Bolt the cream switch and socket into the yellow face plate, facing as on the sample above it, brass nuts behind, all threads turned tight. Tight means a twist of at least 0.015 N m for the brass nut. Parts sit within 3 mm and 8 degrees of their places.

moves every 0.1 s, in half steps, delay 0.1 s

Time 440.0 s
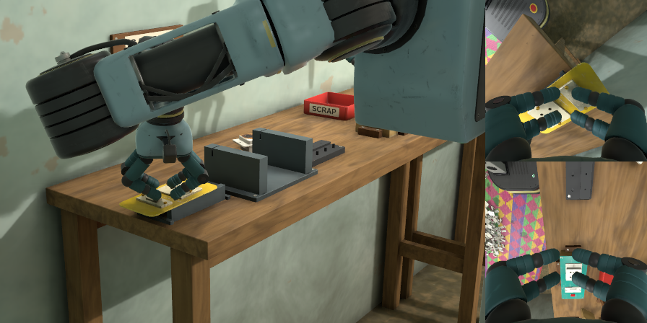C518 R565572621500600500421500561014t519485609i519515609m481515609r481485610e637518590 L468600516496599513412502452013t519514609i519485609m481486609r481514609e462543436

L487504486499360492500
L493508488498388496500
L496512491499422498500
L500512496499456498500
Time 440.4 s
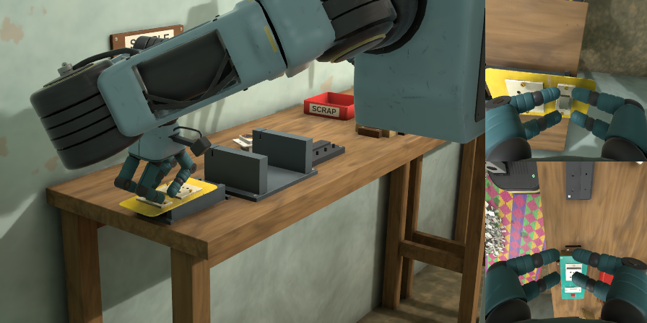C518 R565572621500600500421500561014t519485609i519515609m481515609r481485610e637518590 L466601513492599508461504408013t519514609i519485609m481486609r481514609e464546436

hold
hold
L503502501
hold
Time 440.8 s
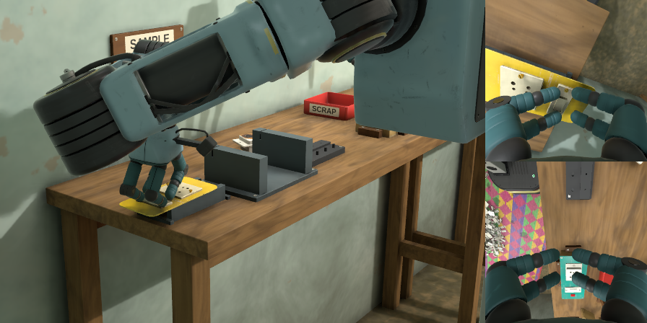C518 R565572621500600500421500561014t519485609i519515609m481515609r481485610e637518590 L466602513492599507469504405012t519514609i519485609m481486609r481514609e464546436

hold
hold
L501502502
L499502503
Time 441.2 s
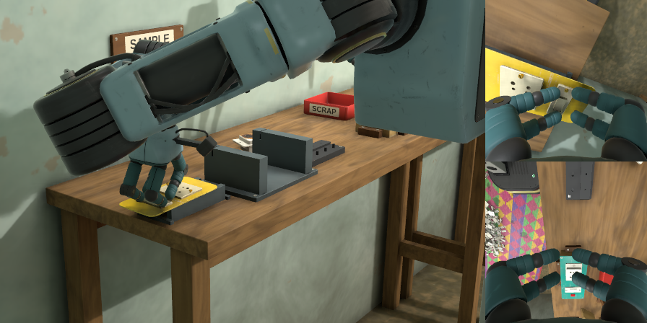C518 R565572621500600500421500561014t519485609i519515609m481515609r481485610e637518590 L466602513492599507469504405012t519514609i519485609m481486609r481514609e464546436

hold
hold
hold
Lt500495500i500505500m500504500r500495500
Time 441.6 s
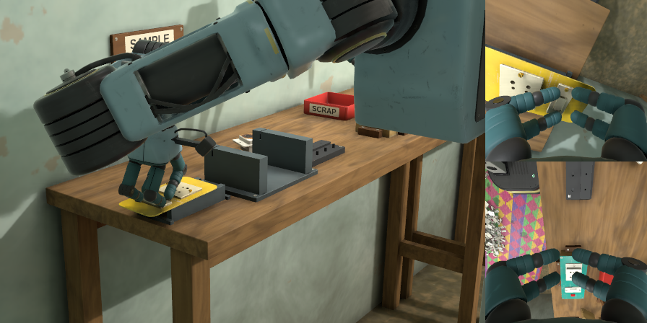C518 R565572621500600500421500561014t519485609i519515609m481515609r481485610e637518590 L466602513492599507469504405012t519514609i519485609m481486609r481514609e464546436

hold
Lt500495500m500504500r500495500
Lt500495500i500498500m500504500r500495500
Lt500495500m500504500r500495500
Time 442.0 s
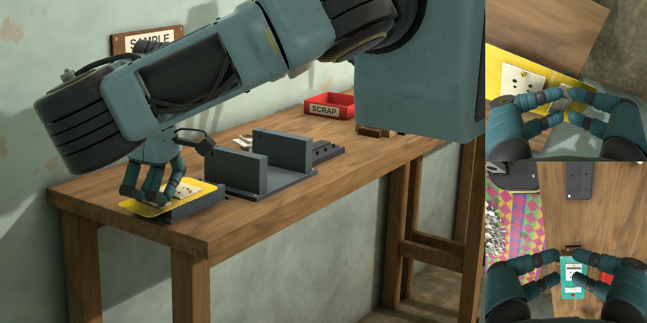C518 R565572621500600500421500561014t519485609i519515609m481515609r481485610e637518590 L465602513492599507469504405003t519509609i519490609m481490609r481509609e464546436

Lm500504500r500495500
Lt500500499i500500501r500499500
Lt500497497i500508496m500506496r500494495
Lt500493493i500515490m500511490r500488489
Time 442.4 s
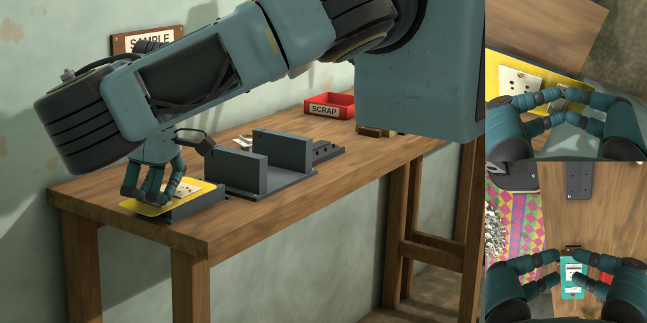C518 R565572621500600500421500561014t519485609i519515609m481515609r481485610e637518590 L465602513492599507469504405003t519506609i519487609m481493609r481506610e464546436

Lt500489490i500518485m500516484r500483483
Lt500490491i500514489m500515486r500485485
Lt500490492i500511491r500485486
hold
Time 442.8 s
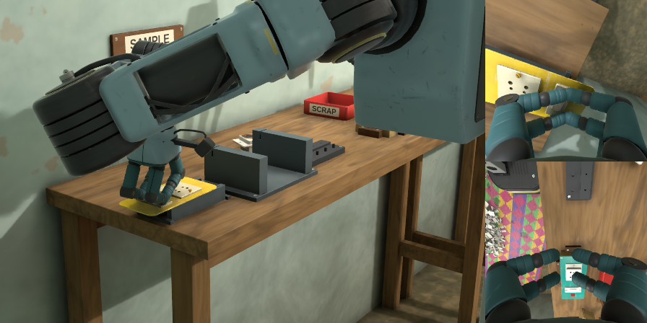C518 R565572621500600500421500561014t519485609i519515609m481515609r481485610e637518590 L465602513492599507469504405000t519505607i519495605m481495607r481504607e464546436

hold
Lm500514487r500486486
Lt500493494i500506494m500510491r500490490
Lt500497497i500502498m500505495r500494494
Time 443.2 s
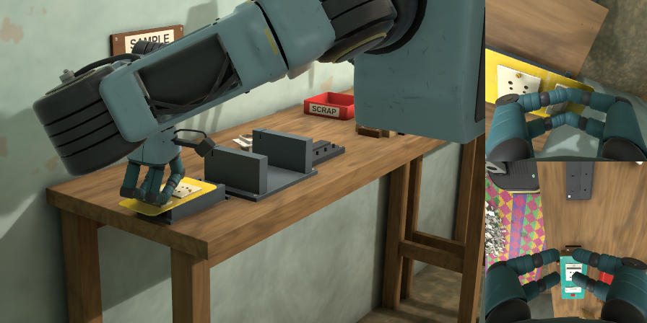C518 R565572621500600500421500561014t519485609i519515609m481515609r481485610e637518590 L465602513492599507469504405000t519505607i519495605m481495607r481504607e464546436

L506500504t500500499i500497501m500500499r500499498
L508500503t500502501i500495502m500497500r500502500
L510502502i500495502r500503500
L511502500t500499499i500499500m500501498r500499498
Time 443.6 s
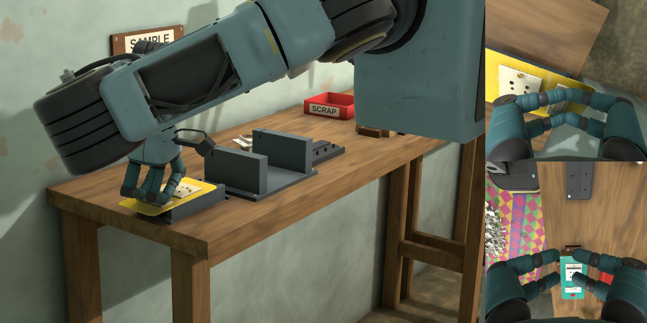C518 R565572621500600500421500561014t519485609i519515609m481515609r481485610e637518590 L466602513492599507469504405000t519507608i519490606m481492607r481507608e464546436

L509502500t500494495i500508494m500508493r500492492
Lt500489491i500515488m500514487r500486487e505504476
hold
Li500509493m500511490r500489490
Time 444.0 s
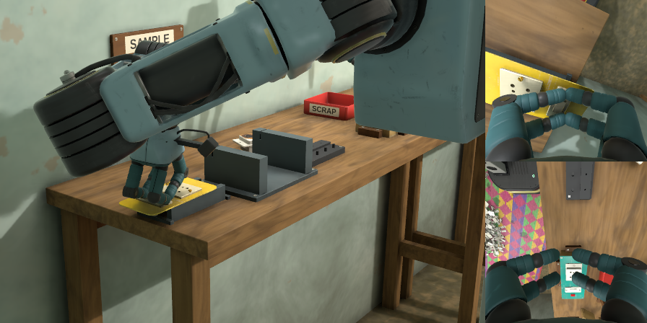C518 R565572621500600500421500561014t519485609i519515609m481515609r481485610e637518590 L466602512492599507469504405000t519505607i519495603m481494605r481504605e464547436

Lt500494495i500505496m500507494r500493494
Lt500497498i500501500m500503498r500497498
Lt500501500i500496502m500498501r500502501
Lt500503502i500493504m500495503r500505503
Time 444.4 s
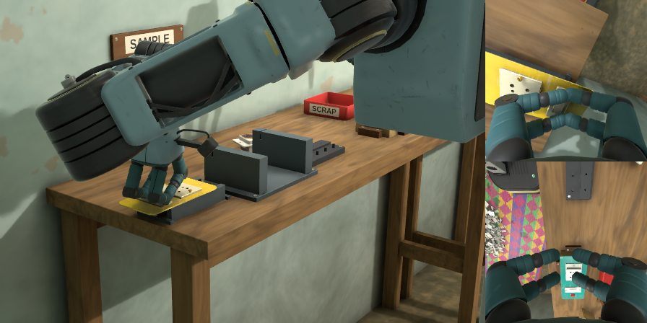C518 R565572621500600500421500561014t519485609i519515609m481515609r481485610e637518590 L467602513492599507469504405000t519506607i519494604m481493605r481505606e465548436

Lt500502501i500494503
Lt500499499i500499500m500500499r500500499
Lt500494495i500508494m500509493r500491493
Lt500489491i500515488m500515487r500485487
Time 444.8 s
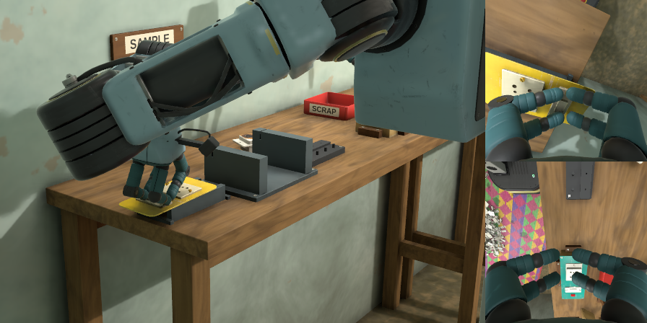C518 R565572621500600500421500561014t519485609i519515609m481515609r481485610e637518590 L467602513492599507469504405000t519507608i519491606m481492605r481507606e465548436

hold
Li500509494m500510492r500490491
Lt500494495i500504497m500506495r500494494
Lt500498498i500500501m500502499r500498498
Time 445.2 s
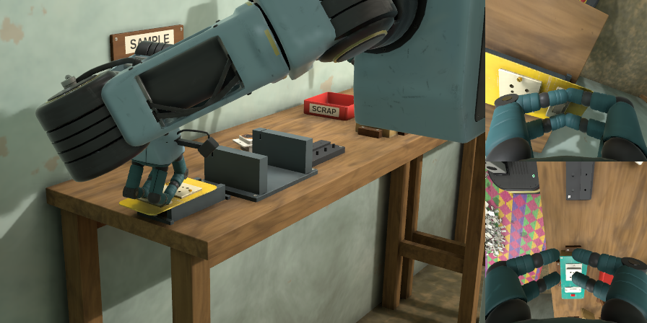C518 R565572621500600500421500561014t519485609i519515609m481515609r481485610e637518590 L467602512492599507469504405000t519505607i519495603m481494604r481504604e465548436

Lt500501501i500495503m500497502r500503502
Lt500503501i500493504m500495503r500505503
Lt500502501m500495503
Lt500497497i500503498m500504497r500496497
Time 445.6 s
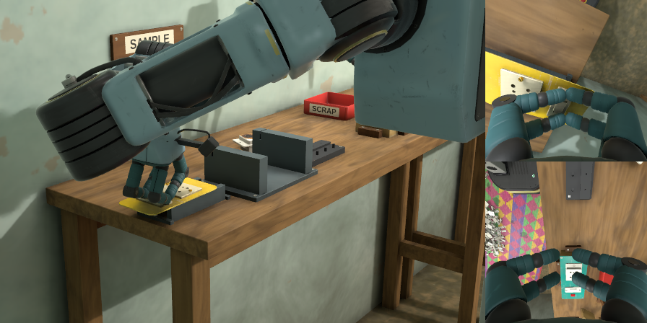C518 R565572622500600500421500561014t519485609i519515609m481515609r481485610e637518590 L467602513492599507469504405002t519508608i519489606m481490606r481508607e465548436

Lt500491493i500511491m500512490r500488490
Lt500489491i500515488m500516487r500484487
Li500511491m500512490r500488490
L503500501t500496496i500506495m500507494r500493494
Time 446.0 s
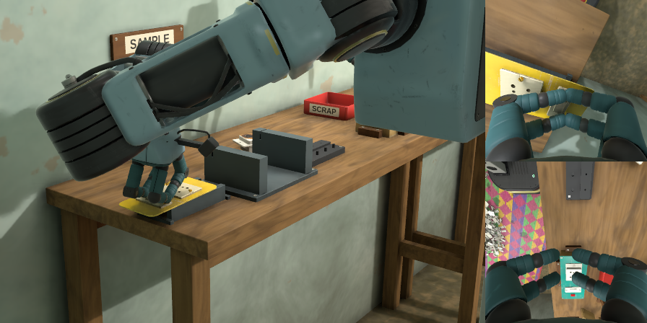C518 R565572621500600500421500561014t519485609i519515609m481515609r481485610e637518590 L467602513492599507469504405000t519504605i519494603m481494604r481504604e465548436

L499500498t500505501i500498502m500497501r500504501
L499496498t500513504i500489506m500488505r500514505
L499492498t500513504i500488506m500486505r500515505
L502492499m500489504r500511504
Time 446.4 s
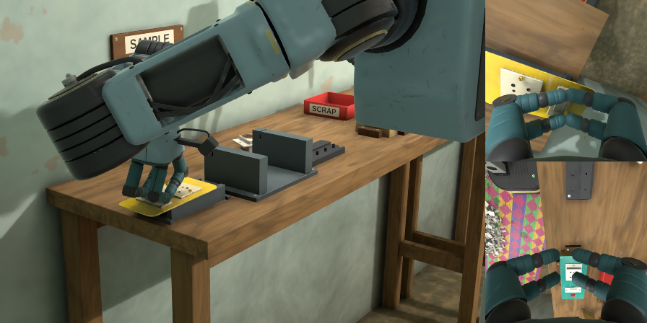C518 R565572621500600500421500561014t519485609i519515609m481515609r481485610e637518590 L466601512492599507469504405010t519514608i519487607m481487607r481513607e464547436

Lt500503501i500496502m500495502r500505502
Lm500500501r500500501
Lt500499500r500499500
Lt500499500i500501500m500502500r500498500
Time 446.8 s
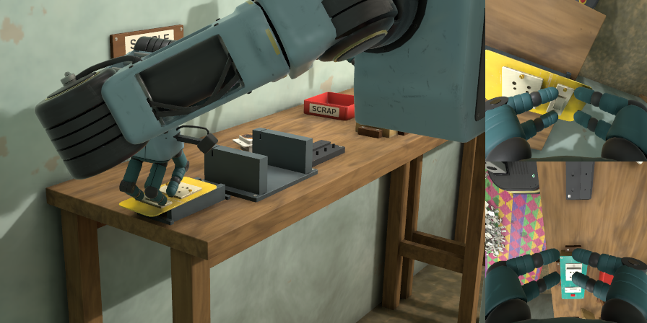C518 R565572621500600500421500561014t519485609i519515609m481515609r481485610e637518590 L466601512492599507469504405016t519516609i519484609m481484609r481516609e464547436

Lt500499500
Lt500499500i500501500m500502500
Lr500499500
Lt500499500r500499500
Li500501500
Lt500499500m500501500r500499500
Lr500499500
hold
L500506504
L497510508
L497510508501498502500
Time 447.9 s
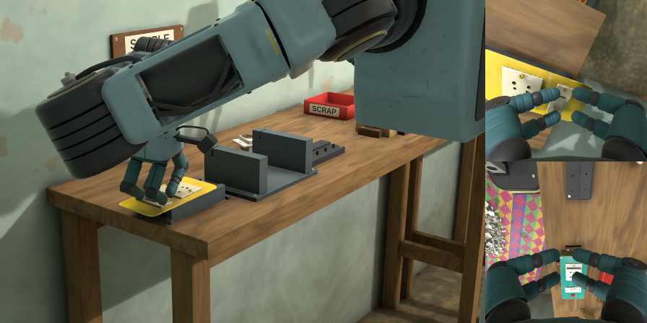C518 R565572621500600500421500561014t519485609i519515609m481515609r481485610e637518590 L466601513492599507469504405013t519515609i519485609m481485609r481515609e464547436

hold
L501504502
L503502501500500500500
hold
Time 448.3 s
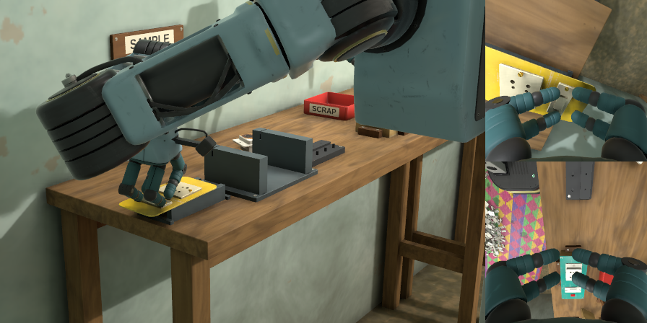C518 R565572621500600500421500561014t519485609i519515609m481515609r481485610e637518590 L465602513492599507470504405013t519515609i519485609m481485609r481515609e465547436

hold
Lt500496500i500503501m500503500r500496500
Lt500495500i500504501m500505500r500495500
Lt500495500i500505500r500495500
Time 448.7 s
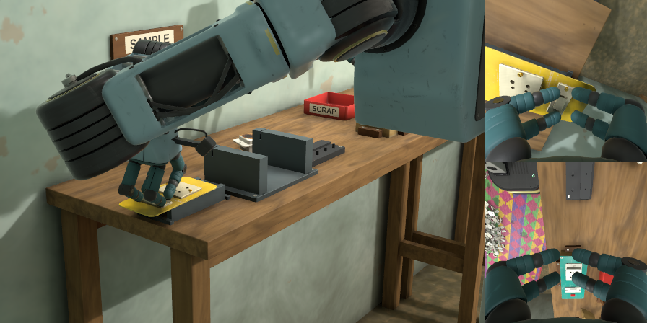C518 R565572621500600500421500561014t519485609i519515609m481515609r481485610e637518590 L465602513492599507470504405009t519512609i519487609m481487609r481512609e465547436

Lt500495500i500499500m500505500r500495500
Lt500495500i500498500m500505500r500495500
Lt500495500m500505500r500495500
Lm500505500r500496500
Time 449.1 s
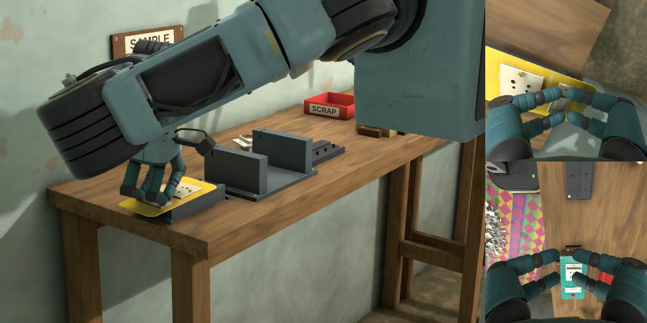C518 R565572621500600500421500561014t519485609i519515609m481515609r481485610e637518590 L465602513492599507470504405003t519506609i519487609m481493609r481507609e465547436

Lt500497497i500507496m500505496r500495496
Lt500494493i500514491m500510490r500489490
Lt500490490i500518485m500515484r500484484
Li500514489m500514486
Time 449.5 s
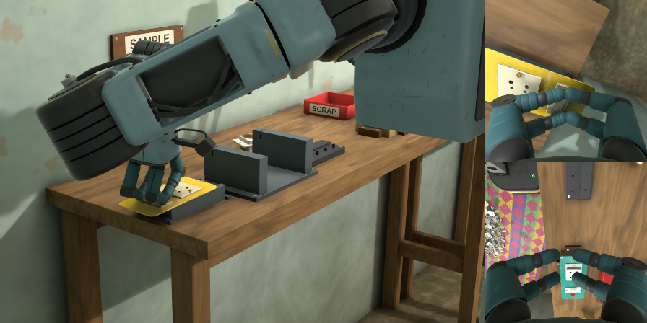C518 R565572621500600500421500561014t519485609i519515609m481515609r481485610e637518590 L465602513492599507470504405000t519505607i519495604m481495607r481505607e465547436

Lt500490492i500512491m500515487
Li500511492m500514488r500485487
hold
Lt500491492i500510492m500513488r500486487
Lt500494495i500505496m500509492r500491492
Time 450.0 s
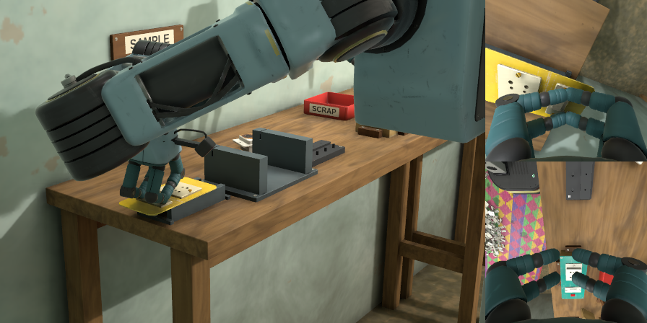C518 R565572621500600500421500561014t519485609i519515609m481515609r481485610e637518590 L465602513492599507470504405000t519505608i519495605m481495607r481505607e465547436

Lt500497498i500501499m500504496r500495496
L506502504t500501500i500496502m500499500r500501499
L508502503t500502500i500495502m500498500r500502500
L510502502m500498500r500502500
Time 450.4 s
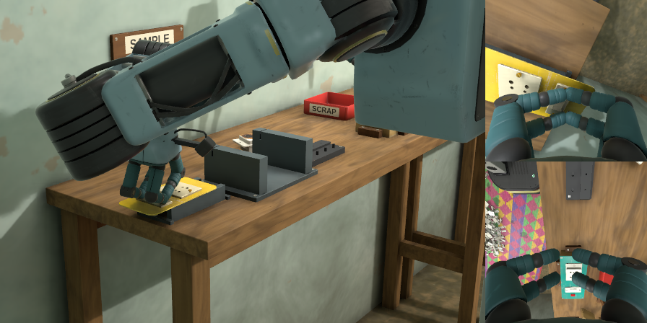C518 R565572621500600500421500561014t519485609i519515609m481515609r481485610e637518590 L466602513492599507470504405000t519506608i519492606m481493608r481507608e465548436

L511502500t500497497i500502498m500503496r500496496
L509502500t500492494i500510492m500510491r500490490
Lt500489491i500514488m500514487r500486486
Lt500490492i500512491m500512489r500488489
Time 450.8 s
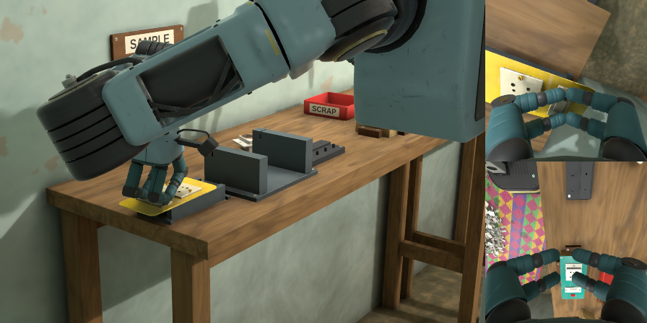C518 R565572621500600500421500561014t519485609i519515609m481515609r481485610e637518590 L466602513492599507470504405000t519505607i519494604m481494605r481505606e465548436

Lt500492493i500508494m500510491r500490491
Lt500495496i500504497m500505495r500494495
Lt500498498i500499500m500501498r500499498
Lt500501501i500495503m500496502r500504502
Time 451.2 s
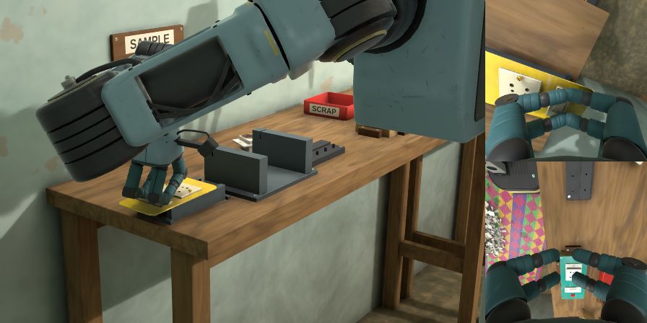C518 R565572621500600500421500561014t519485609i519515609m481515609r481485610e637518590 L466602513492599507469504405000t519505607i519494604m481494605r481505605e465548436

Lt500502502i500493504m500495503r500505503
Lt500501500i500497502m500498501r500502501
Lt500495496i500506496m500507495r500493495
Lt500490491i500514489m500514488r500486488
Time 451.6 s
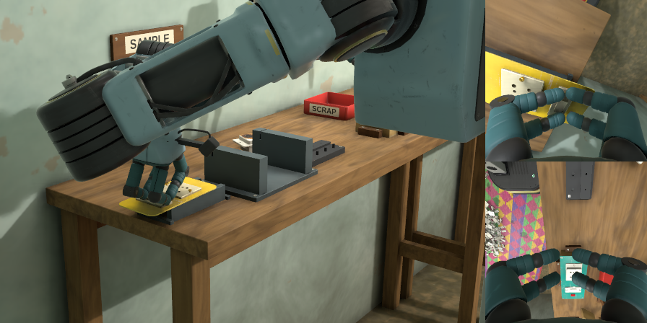C518 R565572621500600500421500561014t519485609i519515609m481515609r481485610e637518590 L467602513492599507470504405002t519507608i519490607m481491607r481509607e465548436

Lt500489491i500514489m500514488r500485488
Li500509492m500511491r500489490
Lt500494495i500504497m500507495r500493494
Lt500497498i500499500m500502499r500498498
